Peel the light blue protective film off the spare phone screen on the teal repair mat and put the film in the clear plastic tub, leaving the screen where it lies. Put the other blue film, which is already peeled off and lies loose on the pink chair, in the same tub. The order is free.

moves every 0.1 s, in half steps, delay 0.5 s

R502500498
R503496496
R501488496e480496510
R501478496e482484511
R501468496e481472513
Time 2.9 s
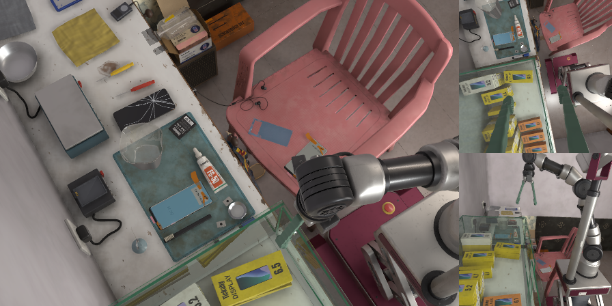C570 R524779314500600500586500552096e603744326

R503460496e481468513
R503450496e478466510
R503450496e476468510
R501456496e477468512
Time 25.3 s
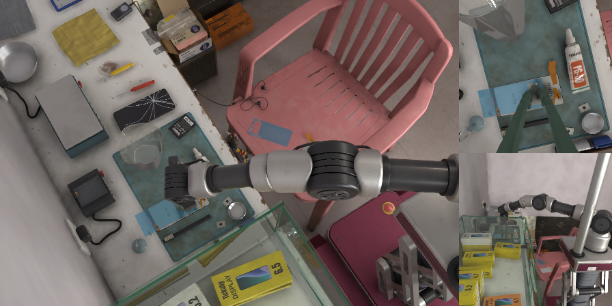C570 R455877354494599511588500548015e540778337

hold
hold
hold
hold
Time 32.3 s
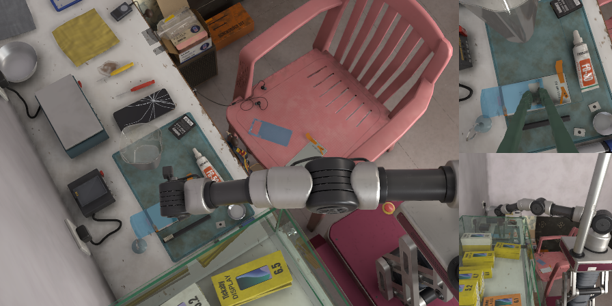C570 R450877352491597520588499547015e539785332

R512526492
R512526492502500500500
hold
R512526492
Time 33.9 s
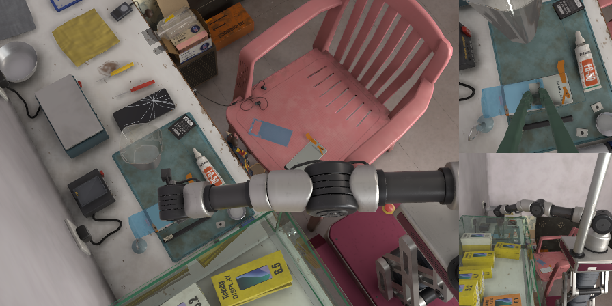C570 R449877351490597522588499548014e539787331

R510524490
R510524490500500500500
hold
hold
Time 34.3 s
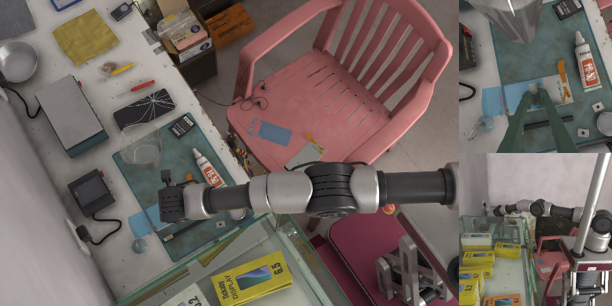C570 R448877351489597523588498548014e539787330

hold
hold
hold
hold
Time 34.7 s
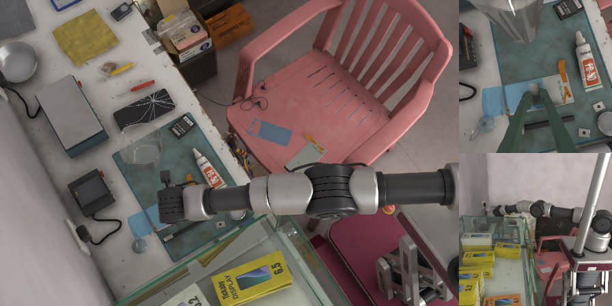C570 R448877351489596524588498547015e539788330

R513500496500500500500
R513498494500498500500
R509492496501486504500
R509482496502476509503
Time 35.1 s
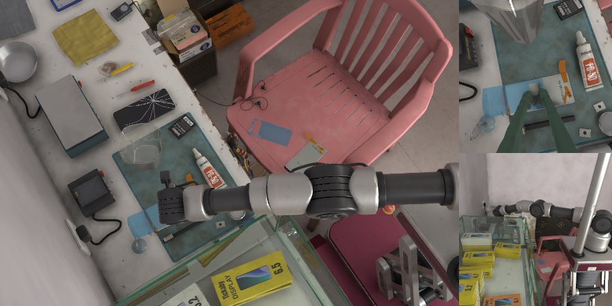C570 R448877351488596524588499547015e539788329

R503472496504470511500
R497470495504466511510
R493472493502464511500
R487474491502464511509
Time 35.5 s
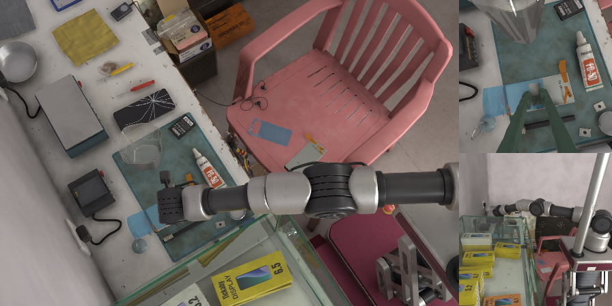C570 R447877350488596524588499548016e539785329

R482480490504464511500
R478488488504464511509
R476494485502464511500
R474496485502466511510
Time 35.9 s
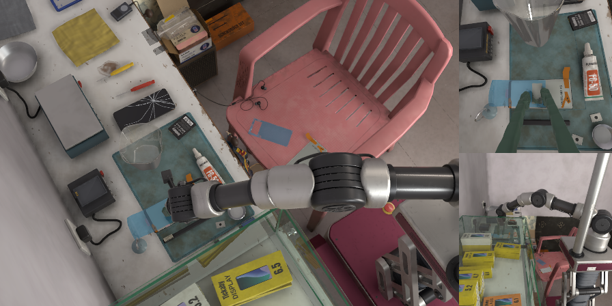C570 R447872350477595522575503566028e541768329

R474498487502464511500
R474500485502464511509
R476500485504464513500
R477498483504464513509
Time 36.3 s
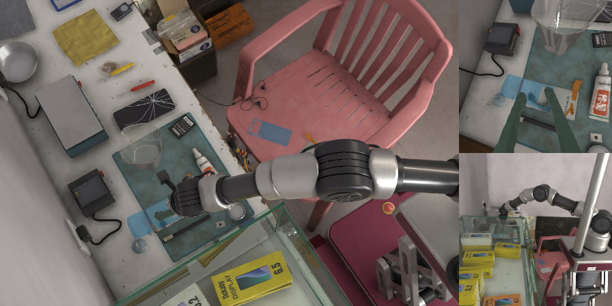C570 R443868348464592516554507584045e543761332

R477500481502464511500
R479504482502464511500
R481508484502464511500
R483512482502464511500
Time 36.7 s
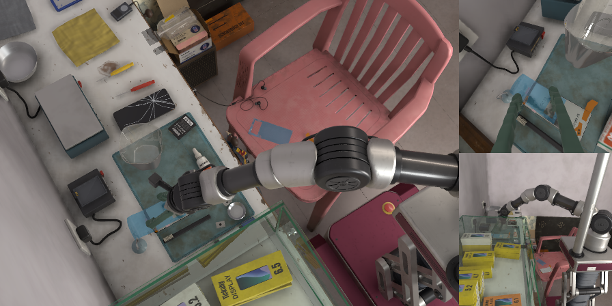C570 R436868346454588506529509595064e543762339

R485514483502464513500
R491518484502464513500
R496516487502464513500
R500512490502464511500
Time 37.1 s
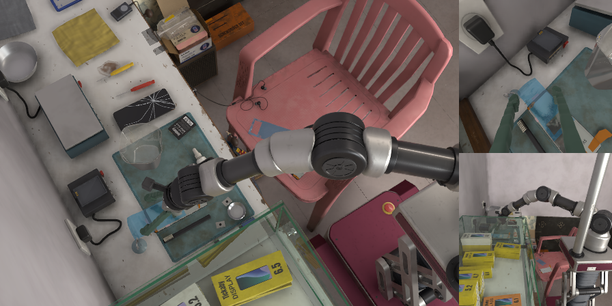C570 R430868343446584495502508600073e543767347

R502506492502470509500
R505504493501480506500
R508500491501490506500
hold
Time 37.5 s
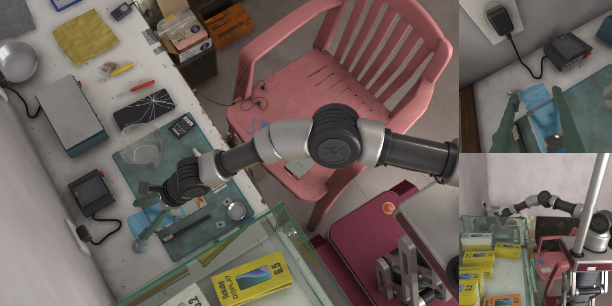C570 R426872340443580481475505597073e543778357

hold
R506494491500500500500
hold
hold
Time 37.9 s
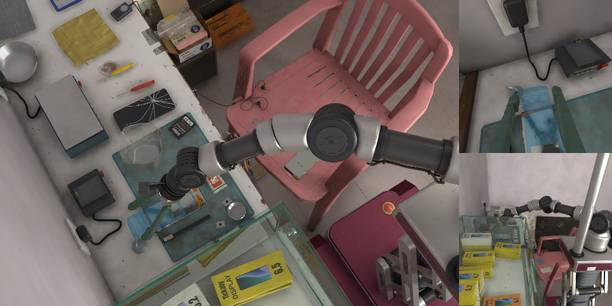C570 R425874340443577470455502589073e544788363

R505502493
R505510493500500500477
R505510493
hold
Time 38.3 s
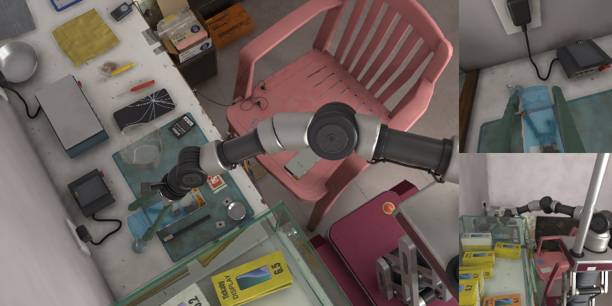C570 R425874340443576470454501589073e545789364

hold
hold
hold
hold
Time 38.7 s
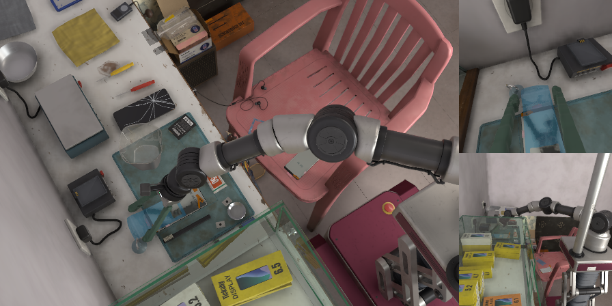C570 R425876339443576469454501589072e544791363

hold
hold
hold
hold
